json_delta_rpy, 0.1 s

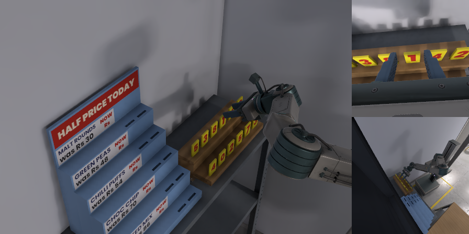R 669 -1 154, 79 10 -60, 13 -99 0, 46. Camera 1 970 1121, 52 -55 -65, -72 -69 0

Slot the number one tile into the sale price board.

{"arm": {"position": {"x": 3.1, "y": 0.0, "z": -4.7}}}
